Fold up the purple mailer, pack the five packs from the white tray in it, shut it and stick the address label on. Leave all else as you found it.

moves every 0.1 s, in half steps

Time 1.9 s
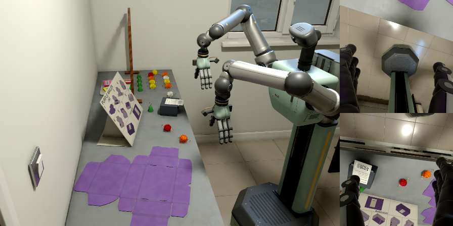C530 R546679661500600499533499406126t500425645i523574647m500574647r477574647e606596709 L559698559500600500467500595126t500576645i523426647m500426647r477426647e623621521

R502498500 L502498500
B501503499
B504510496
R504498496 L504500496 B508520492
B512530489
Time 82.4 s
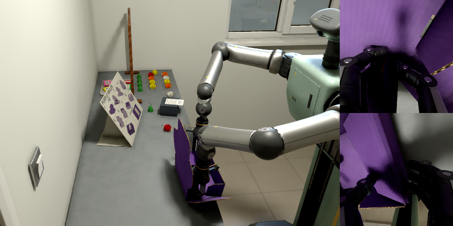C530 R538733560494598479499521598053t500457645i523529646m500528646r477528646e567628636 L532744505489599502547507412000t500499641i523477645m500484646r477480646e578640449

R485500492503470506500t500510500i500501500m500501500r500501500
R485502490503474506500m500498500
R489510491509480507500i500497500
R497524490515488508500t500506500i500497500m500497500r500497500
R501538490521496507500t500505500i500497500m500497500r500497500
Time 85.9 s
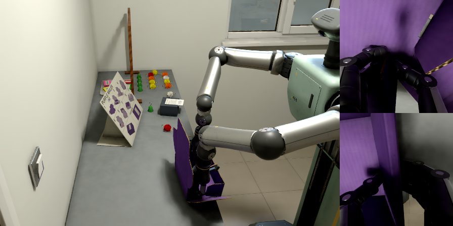C530 R535742559489599496480502598028t500469644i523515645m500515645r477516645e561629621 L532744505488599503547508412000t500499641i523475646m500484646r477480646e578640450

R500526518520504500500t500518496i500498499m500498499r500497499
R500526518520504501500t500518496m500497499
R500524518520504502500t500518496
R499526520522504503500t500518496i500497499m500495498r500495498
R499526520518502500500t500518496i500496499r500494498
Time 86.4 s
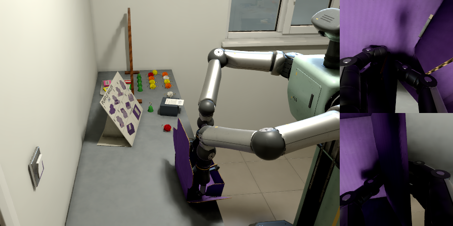C530 R535742559486599509481489598027t500472642i523517645m500517645r477517645e559629612 L532744505488599503547508412000t500499641i523475645m500484646r477480646e578640450

R499524522512502500500t500518496i500495498m500494498
Rt500518496i500494498m500493498r500493498
Rt500519496r500492498
Rt500520495m500492497r500492497
R499522524
R499520524506502499500t500521495i500492498m500491497r500491497
R499516524504502499500t500522494i500492497
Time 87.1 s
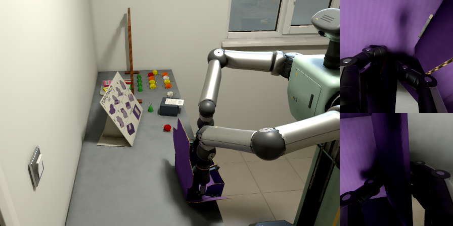C530 R535742559486599509481488598026t500473642i523517645m500517645r477517645e559629611 L532744505489599503547508412000t500499641i523475645m500484646r477480646e578640450

R499512522502502498500
R499510522502500498500
R497506522500500498500
R498504520500502500500r500491497
R498504520500502500500t500524493m500492497
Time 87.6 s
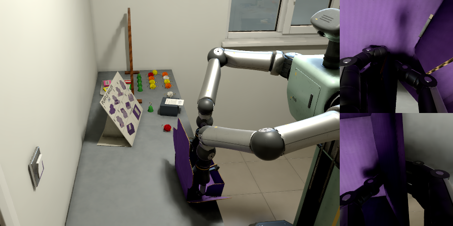C530 R535742559487599505481493598027t500471643i523515645m500516645r477516645e559629615 L532744506489599503547508412000t500499641i523476645m500484646r477480646e578640449

R498502518498500500500r500492497
R498502518498500498500
R498502516498502498500t500526492i500495498r500493497
R498502516500502500500 L509530491
hold
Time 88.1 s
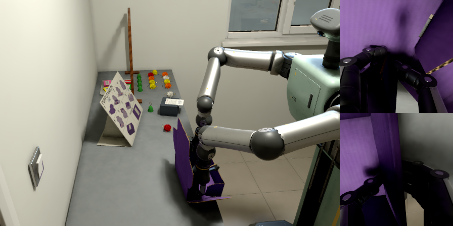C530 R535742559488599500481498598027t500470644i523514644m500515645r477515645e560629618 L532744506489599503547508412000t500499641i523476645m500484646r477480646e578640449

hold
Rt500501499i500498502m500499502r500508499
Rt500483500i500495502m500496502r500506499
Rt500479499i500493501m500494501r500506498
Rt500479498i500498501m500498501r500509500
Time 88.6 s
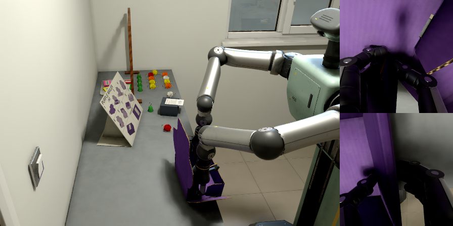C530 R535742561488599501481497598038t500455644i523510646m500511647r477521644e560629619 L532744506489599502547508412000t500499641i523476645m500484646r477480646e578640449

R500502502i500502500m500502500r500507501
Rt500499500i500505500
Rt500515502i500504500r500502501
Rt500521501
Rt500523499m500501500
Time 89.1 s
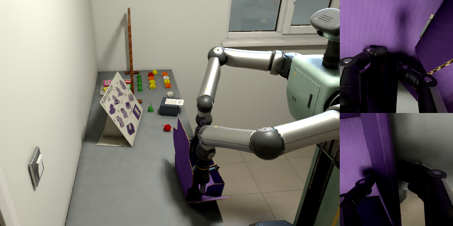C530 R535742561488599501481496598042t500455644i523514646m500514647r477527645e560629619 L532744506489599503547508412000t500499641i523476645m500484646r477480646e578640449

Rt500525497
Rt500525495
R500500504500500500500t500524495
Rt500519495
R499500510500502498500t500513497 L509530491
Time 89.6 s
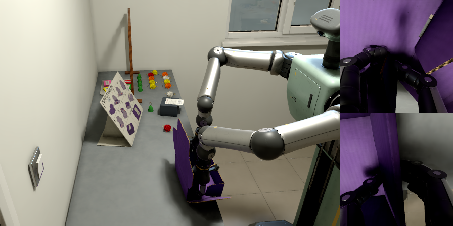C530 R535742560488599500481497598028t500469644i523514646m500515647r477527645e560629618 L532744506489599503547508412000t500499641i523476645m500484646r477480646e578640449

R503494508493504495500t500507498
R509488507483506494500t500501499
R513484508481508492500t500496499
R517484510483512490500t500490499r500499500
R517484508483514492500t500486500
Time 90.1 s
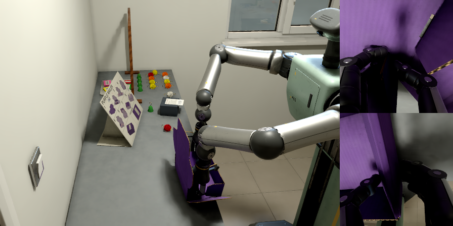C530 R538738561495599487489512599034t500463643i523514646m500515647r477527645e564629629 L532744506489599502547507412000t500499641i523477645m500484646r477480646e578640449

R517484506483514492500t500486500
R515486506483514490500t500490501
R515486506483514490500t500499502
R517486506485514490500t500510502
R517486506485516490500t500519501
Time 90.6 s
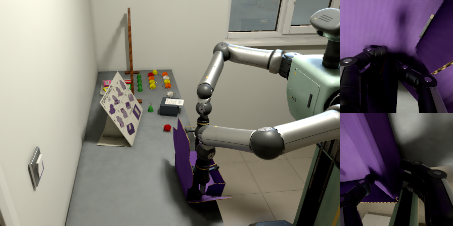C530 R543734563501596473504527596042t500455645i523514646m500515647r477526645e570630641 L532744506489599502547507412000t500499641i523476645m500484646r477480646e578640449

R517486506483518488500t500523498
R515488506485516490500t500526495
R507494505493510495500t500520494
Rt500512494
R502502502500500498500t500502496
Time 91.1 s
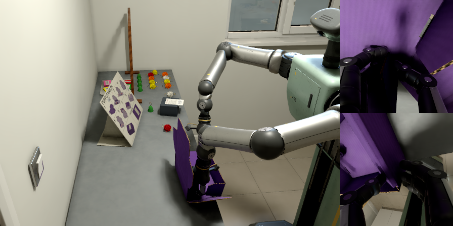C530 R546732563503593464514535592024t500473642i523514646m500515647r477526645e575632649 L532744506489599503547508412000t500499641i523476645m500484646r477480646e578640449

Rt500492498
Rt500482500
Rt500475502
Rt500478502
Rt500487502
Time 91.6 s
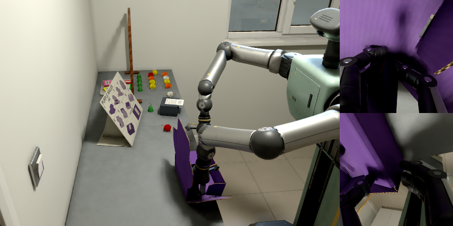C530 R546732564503593464515535592045t500453643i523514646m500515647r477526645e575632649 L532744506489599502547507412000t500499641i523477645m500484646r477480646e578640449

Rt500499504
Rt500510503
Rt500511501i500494500r500494502
Rt500505500r500488498
Rt500516497r500487497
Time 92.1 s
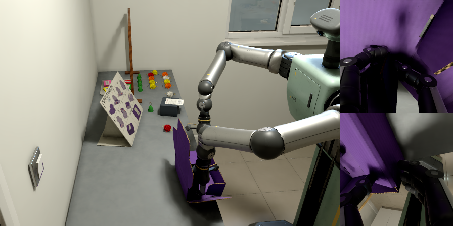C530 R546732563503593464515536592043t500454645i523511647m500515647r477522646e575632649 L532744506489599502547507412000t500499641i523476645m500484646r477480646e578640449

Rt500519497i500497500r500486496
Rt500522496r500488496
Rt500522495r500489497
Rt500521495r500489496
R500504502r500489496
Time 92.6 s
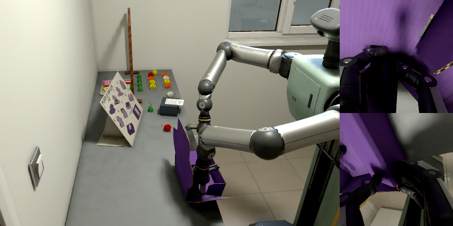C530 R546732563503593463514536592032t500466643i523508647m500515647r477511643e575632649 L532744506489599503547508412000t500499641i523476645m500484646r477480646e578640449

Rt500515497
Rt500511499
Rt500508500
Rt500505501
hold
Rt500491500r500501500
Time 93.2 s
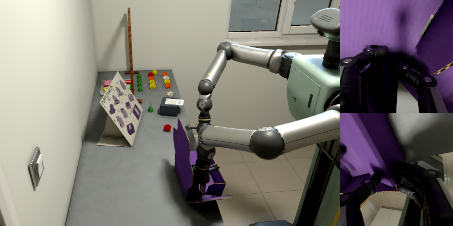C530 R546731563503593463514536592033t500464644i523508647m500515647r477510643e575632649 L532744506489599502547507412000t500499641i523476645m500484646r477480646e578640449

Rt500478499r500501500
Rt500475498
Rt500476497
Rt500480496
Rt500499500
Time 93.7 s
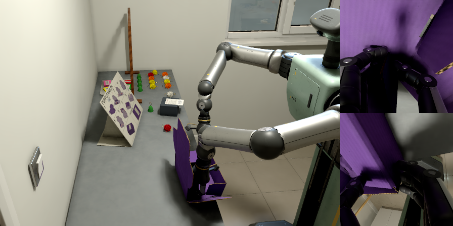C530 R546732564503593464515535592062t500436642i523508647m500515647r477511643e575632649 L532744506489599502547507412000t500499641i523477645m500484646r477480646e578640449

Rt500511502
Rt500516503
Rt500520502
Rt500524500
Rt500527498
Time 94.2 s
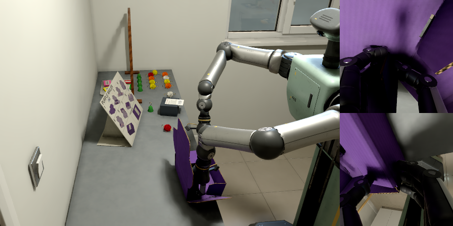C530 R546732563503593464514536592043t500454644i523508647m500515647r477513643e575632649 L532744506489599502547507412000t500499641i523476645m500484646r477480646e578640449

Rt500524497
Rt500517498
Rt500507500
hold
R501506504500500498500
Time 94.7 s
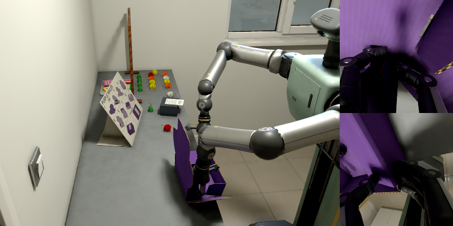C530 R546732563503593463514536592037t500461644i523508647m500515647r477514644e575632649 L532744506489599503547508412000t500499641i523476645m500484646r477480646e578640449

R501506504490500497500
R501504506480498496500t500485500
R499504506477498493500t500477498
R497502506475500493500t500476497
R496500501476500495500t500484497
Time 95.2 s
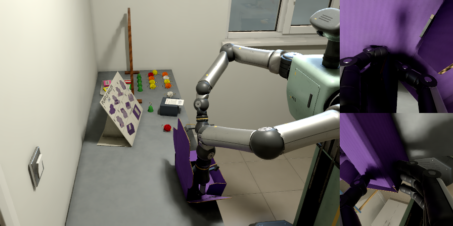C530 R546732564508584446515553584056t500441643i523508647m500515647r477511643e581635655 L532744506489599502547507412000t500499641i523477645m500484646r477480646e578640449

R496500500480498498500t500502500
R498500498t500510502
Rt500512502
Rt500509501
R497500496498500500500
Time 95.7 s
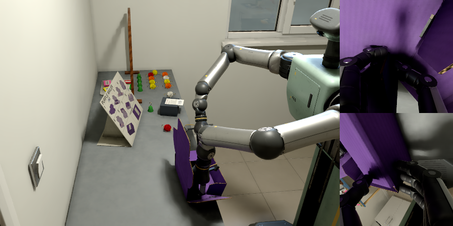C530 R545732564510580441515558580048t500449644i523508647m500515647r477512643e583637657 L532744506489599502547507412000t500499641i523477645m500484646r477480646e578640449

R491500495496500501500
R491500495
R495500495
hold
hold
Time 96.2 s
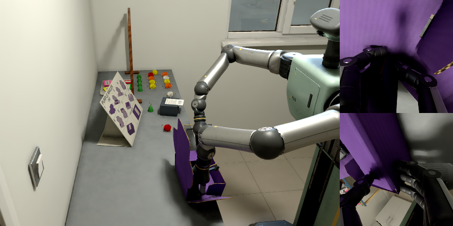C530 R544732563509579439514559579047t500451644i523508647m500515647r477513643e582638657 L532744506489599502547507412000t500499641i523477645m500484646r477480646e578640449

R510500499505502511500
R522500503510502519500
R530500504511502524500
R526500503511502522500
R514502500508502513500t500501500
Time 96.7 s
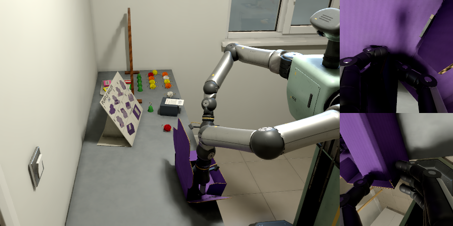C530 R549732565494584445506555583047t500450644i523508647m500515647r477511643e587637661 L532744506489599502547507412000t500499641i523476645m500484646r477480646e578640449

R504502497t500502501
hold
R500500498500500500500t500503501
Rt500502501
Rt500501501
Rt500499500r500491498
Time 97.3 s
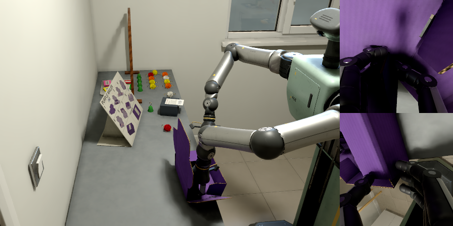C530 R549732564493584446506555583046t500451645i523508647m500515647r477511643e588637662 L532744506489599502547507412000t500499641i523476645m500484646r477480646e578640449

Rt500499499r500488495
Rr500488495
Rt500499498r500489495
hold
hold
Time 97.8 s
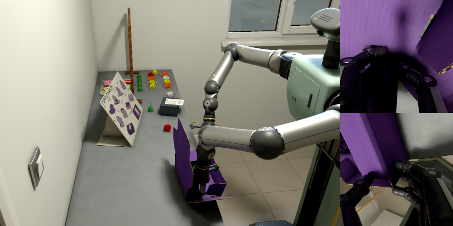C530 R549732565493584446506555584048t500449643i523508647m500515647r477497638e588637662 L532744506489599502547507412000t500499641i523477645m500484646r477480646e578640449

Rr500494496
Rt500501502r500493495
Rt500502503r500493494
Rt500503502
Rt500504502r500500499
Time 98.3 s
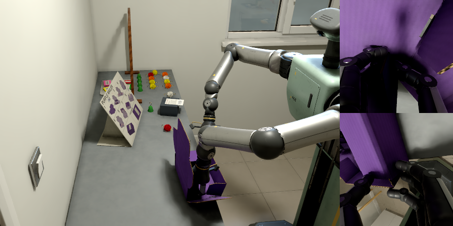C530 R549732564493584446506555584046t500451645i523508647m500515647r477489632e588637662 L532744506489599502547507412000t500499641i523477645m500484646r477480646e578640449

Rr500505504
Rt500503500
R500502498t500501499r500507506
R500504498500500502500t500499497r500509507
R500508498495506509500t500497496r500511507
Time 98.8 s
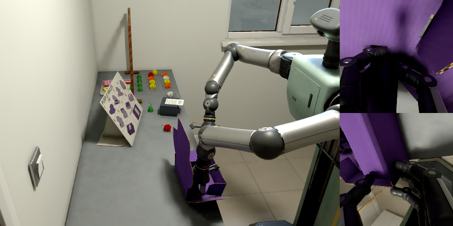C530 R549732564492583445505555583046t500452644i523508647m500515647r477497638e588637662 L532744506489599502547507412000t500499641i523477645m500484646r477480646e578640449

R502510500490510515500t500496496r500509505
R502510500488512519500t500496497r500501500
R500510500488512519500t500497500r500495497
R498506500492508513500t500501503r500493496
R498502498t500507505
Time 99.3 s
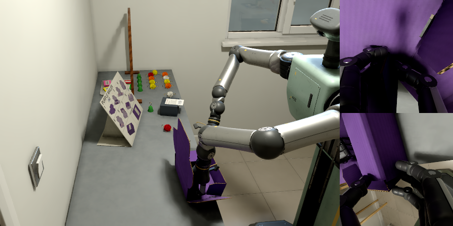C530 R549734564476575439504564577050t500447643i523508647m500515647r477497638e595642667 L532744506489599502547507412000t500499641i523477645m500484646r477480646e578640449

Rt500511505r500497498
R500500498t500511505
Rt500511503 L509528491
Rt500509501r500498498
Rt500506498r500497498
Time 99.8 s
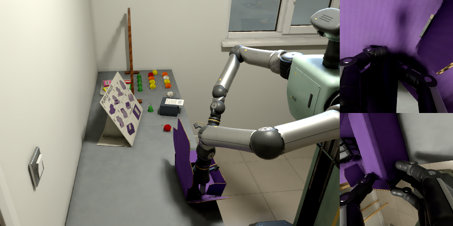C530 R549734564476575438504564576044t500453648i523508647m500515647r477495636e596642668 L532744506489599502547507412000t500499641i523476645m500484646r477480646e578640450

Rt500503495r500496497
R494506499t500497494r500496497
R486506496t500497493r500496497
R483504494500502500500t500496494r500497499
R485502494t500497497r500500502
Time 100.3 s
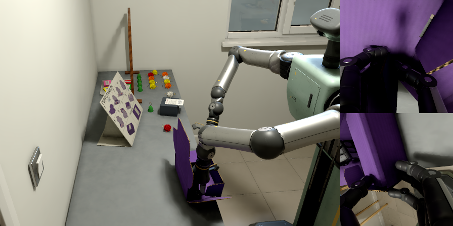C530 R547735564476575439505564577048t500449640i523508647m500515647r477491633e594642666 L532744506489599502547507412000t500499641i523477645m500484646r477480646e578640450

R489502495t500498502r500504505
R489502495t500502505r500507506
Rt500504505r500510506
R496500498t500508506r500511505
Rt500510505r500509503
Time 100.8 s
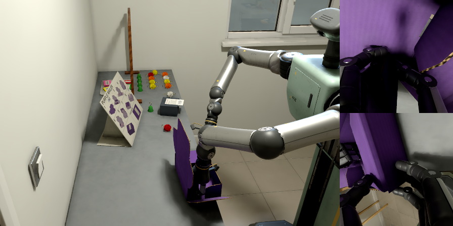C530 R545735563476575438505564576046t500451645i523508647m500515647r477499639e593642666 L532744506489599502547507412000t500499641i523477645m500484646r477480646e578640450

Rt500511505r500504500
Rt500508503r500498497
R498502498t500502500r500492494
Rt500495496r500488492
hold
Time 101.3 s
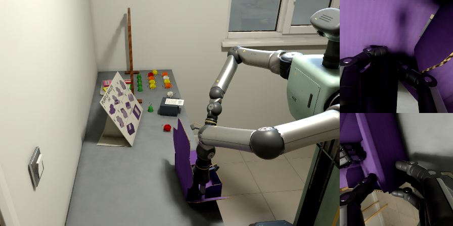C530 R545735563476575439505564577042t500455647i523508647m500515647r477494634e593643666 L532744506489599502547507412000t500499641i523477645m500484646r477480646e578640450

Rt500495497r500498501
Rt500494496
Rt500494496
Rt500496498r500504505
Rt500500501r500506505
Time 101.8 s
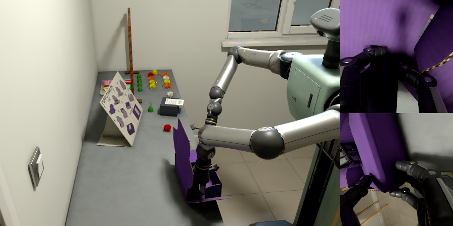C530 R545735563476575439505564577049t500448642i523508647m500515647r477493635e593642666 L532744506489599502547507412000t500499641i523477645m500484646r477480646e578640450

Rt500503502r500508506
Rr500508505
R499500496508502497500t500504502m500499499r500508504
R497500494519502496500t500505502r500506502
R497500492523502497500t500506502r500501499
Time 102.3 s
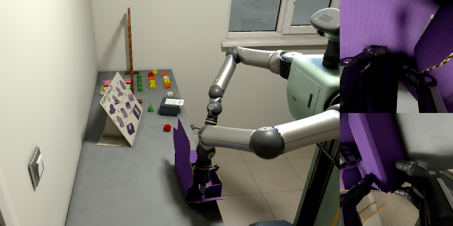C530 R545735563477580445506558581046t500451645i523508647m500515646r477500639e591642664 L532744506489599502547507412000t500499641i523477645m500484646r477480646e578640450

R497502492523502497500t500506502r500496496
R497504492523502495500t500503501m500498500r500492494
R497504490525502495500t500499500m500498500r500489492
R497504490525500495500
R497504490525500495500
